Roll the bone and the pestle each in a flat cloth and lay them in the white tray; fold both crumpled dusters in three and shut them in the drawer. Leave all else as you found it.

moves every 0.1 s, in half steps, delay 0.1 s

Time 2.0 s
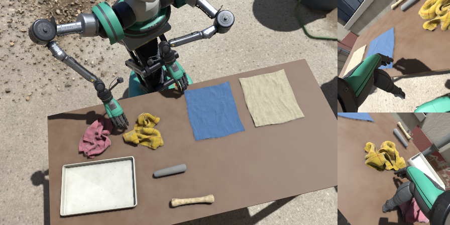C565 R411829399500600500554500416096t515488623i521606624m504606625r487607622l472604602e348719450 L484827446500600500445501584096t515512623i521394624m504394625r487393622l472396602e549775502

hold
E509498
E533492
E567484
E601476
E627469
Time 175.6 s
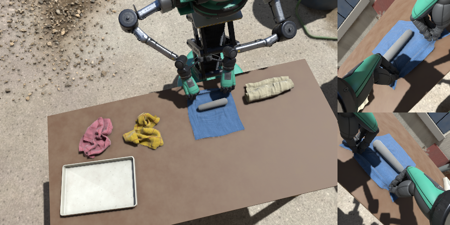C565 R508835430500600500545500411000t514539625i520550626m503547625r488547622l473549609e430759496 L549834437500600499506501600000t516461625i523450626m506452626r487453622l472451609e629793497

hold
R498502498 L500502500
R499498496 L500500498
R500490492 L501492496
R500480490 L501484494
R502472490 L502476492
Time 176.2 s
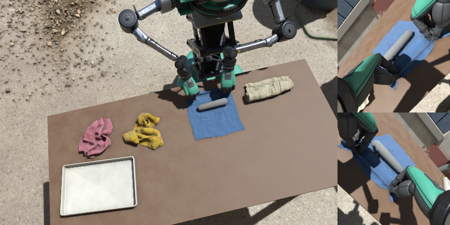C565 R508834429500600500545500410000t514539625i520550626m503547625r488547622l473549609e430758496 L549833436500600500506500600000t517461625i523450626m507452626r487453622l472451609e629793497

R502470490 L502472492
R503468488 L502472492
R503468486 L502472490
R503472484 L503474486
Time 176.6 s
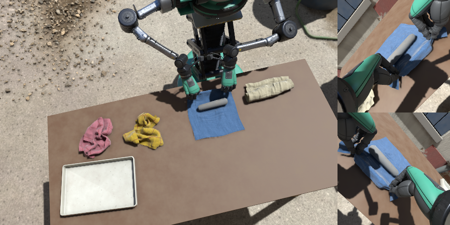C565 R508828427501600500545500411000t514539625i520550626m503547625r488547622l473549609e430757496 L549828435500600500506500600000t517461625i523450626m507452626r487453622l472451609e628791496

R504474482 L503476484
R505474478 L504478482
R505476477 L507480479
R505480475 L507482477
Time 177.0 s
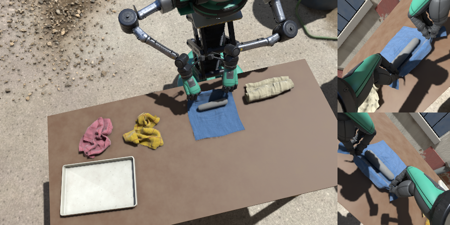C565 R509823423501600500545500411000t514539625i520550626m503547625r488547622l473549609e430757494 L550823431500600500506500600000t517461625i523450626m507452626r487453622l472451609e628789494

R506482473 L505484477
R506486471502500500500 L505486475
R507490469 L505490475502500500500
R507494469504500501500 L506496473504500501500
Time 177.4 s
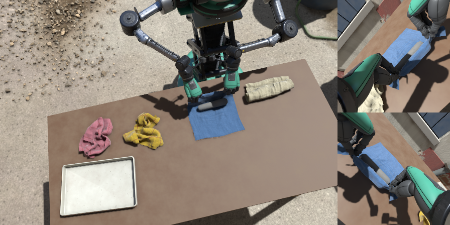C565 R510819417500600501545501411000t514539625i520550626m503547625r488547622l473549609e432756491 L551820426500600500506500600000t517461625i523450626m507452626r487453622l472451609e627787493

R507498467 L506500473504500501500e494486490
R509502467504500501500 L508502473504500501500
R509506469505500503500 L507504475506500501500
R506510471507500504500 L505508477508500502500
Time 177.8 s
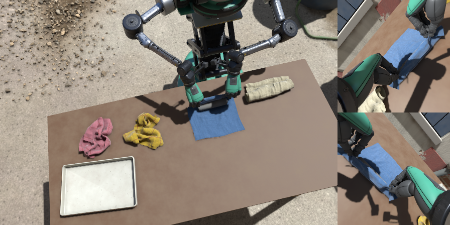C565 R512819410500600504545503411000t514539625i520550626m503547625r488547622l473549609e436756485 L553820421499600503506497600000t517461625i523450626m507452626r487453622l472451609e626784491

R506514471508500502500 L505510478508500502500
R505520475508500502500e524498473 L504512480508500502500
R505524478510500502500 L504514482510500502500
R504522482510500502500 L503514484512500503500
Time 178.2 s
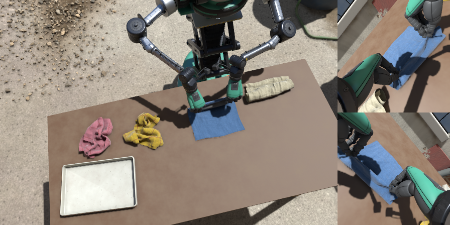C565 R513823405498599510545510411000t514539625i520550626m503547625r488547622l473549609e441757480 L553823417498600509506491599000t517461625i523450626m507452626r487453622l472451609e623784490

R503520486510502502500 L503514488509500504500
R502516490508500502500 L502510492507500504500
R501510494506500501500 L501506496504500501500
L502502498
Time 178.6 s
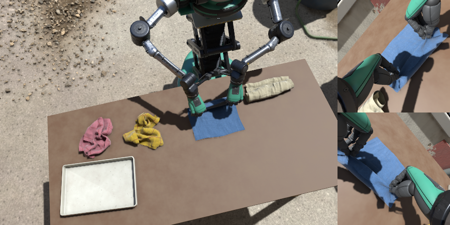C565 R514827403497599516545516412000t514539625i520551626m503547625r488547622l473549609e445758475 L554825415496599516507484599000t517461625i523450626m507451626r487453622l472451609e621784489

hold
L502502500
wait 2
R500500498t504530486i499484493m502495496r500501500l499502500 Lt502471486i496515493m498509495r500498500l500499500
Rt503514494i501496498m501504499r499508501l498508501 L500502498t500487494i498501499m498499498r500493500l499495500
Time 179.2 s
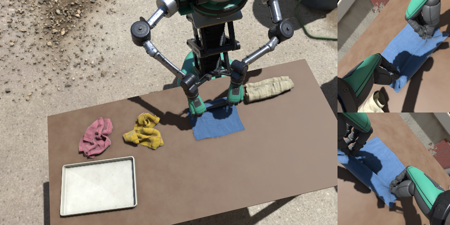C565 R514827403497598517544517412000t514539625i520551626m503547625r488547622l473549609e446758475 L554825415496599516507484599000t517461625i523450626m507451626r487453622l472451609e620784489

R501500496t501495498i499510500m501514500r500515501l499515501 L501502494t498505499i497489500m498488500r499484500l499485501
R501500494t500487499i498512499m500518501r500517500l500516500 L500500492t498513500i496485500m500483500r500487500l500483500
R502500492t501484500i498515499m501516500l501509499 L500498492t499517501i498484500m500484500r501493499
R504500493t500489501i499510500m500507500l501506499 L500498492500500500500t500510500i499492499m500492499r501493500l501494499
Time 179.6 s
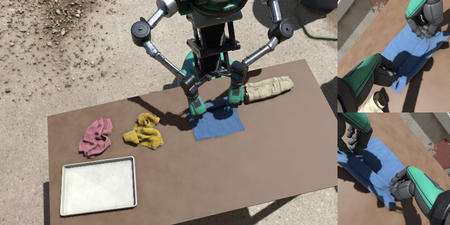C565 R514827402497598517544517412007t515537623i521558625m504560625r487561622l471563610e446758474 L554826414496599516506484598007t515463624i522441626m504441626r487440622l472438610e620784489

R503500495t500497500i499504500r500502500 L500498492t500503500i500498500r500495500
R503500495 L500498492i500501500
R501500494t500501500 L499498494l500499500
R503500495 L501498494
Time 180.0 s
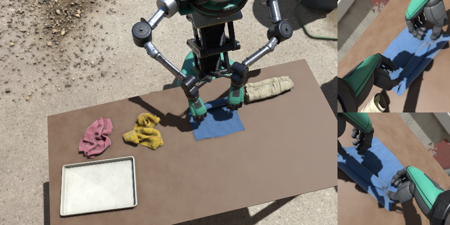C565 R514827400497598517544517412025t515527624i521567625m504567625r487566622l472568609e447758474 L554825412496599516507484598025t515473624i521433626m504433625r487434622l473432609e619783488

R503500497 L501500494
R503498497 L501500496
L500500498
hold
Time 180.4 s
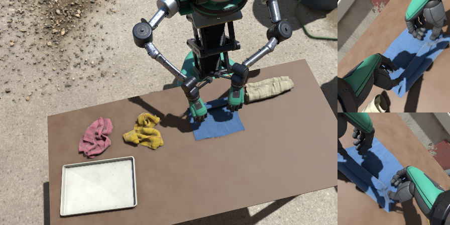C565 R515827399497598517544517412024t515527624i521567625m504567625r487566622l472569609e448758473 L554825411496599516506484598024t515473624i521433626m504433625r487433622l473431609e618783488

hold
hold
R500502498t500494500i500505500m500505500r500506500l500506500 L500500498t500505500i500495500m500495501r500494500l500495500
R501502496 L501502494
R502506492 L503506488m500496500l500496500
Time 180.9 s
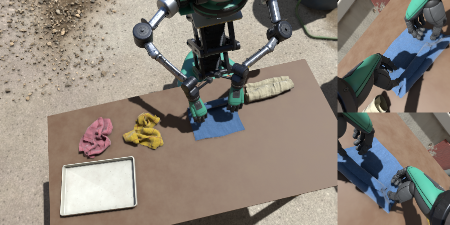C565 R515827399497599517544517412030t515524624i521569625m504569625r487570622l472572609e448758473 L554825410496599516506484598029t515475624i521431626m504431625r487430622l473428609e618782488

R503506488 L503508484t500502500
R503508484 L505508478
R504508480 L505508475
R503506476496500501500 L506506471496500499500
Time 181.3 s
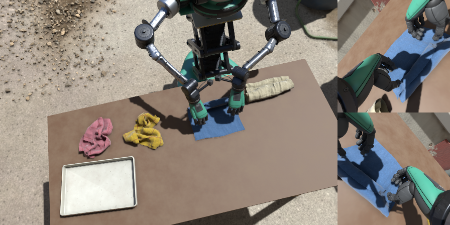C565 R515829396497598517544517412035t515522624i521571625m504572625r487572622l472574609e450759471 L555827407496599517507484598035t515478624i521428626m504428625r487427622l473426609e616782487

R504500474492500500500 L506502471493500496500
R502494470490500500500 L509496469491500496500
R503490468488500499500 L510494465489500496500
R504492464488500499500 L510496461489500496500
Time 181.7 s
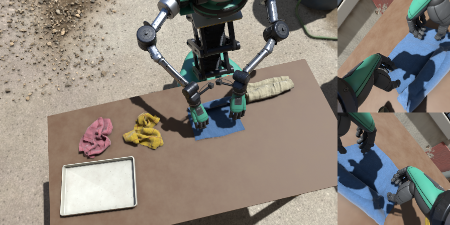C565 R516829390497599512544512411035t515521624i521571625m504572625r487572622l472574609e453760470 L557827400498599512506488599035t515478624i521428626m504428625r487427622l473426609e613781486

R505496460488500497500 L511498457489500496500
R504500454488500497500 L514502454490498498500
R504504452490500498500 L514506452490500500500e478476489
R504506454493500496500 L514510452492500500500e476470489
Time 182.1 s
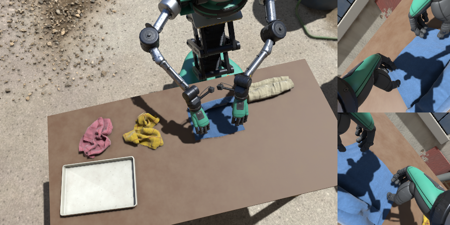C565 R517828381498600504545505411035t515521624i521571625m504572625r487572622l472574609e456761468 L559827391500600505506495600035t515478624i521428626m504428625r487427622l473426609e609778484

R505504460493500496500e526504485 L513506458492500500500e473470490
R502504472 L509504469e473482494
R500498482496500499500 L506500481496500501500e484486497
hold
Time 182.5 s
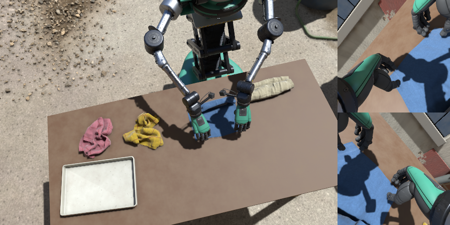C565 R517829374499600501545501410035t515521624i521571625m504572625r487572622l472574609e461762465 L562829383500600501506499600035t515478624i521428626m504428625r487427622l473426609e603773482

R500498498
L500500500
R500500500
hold
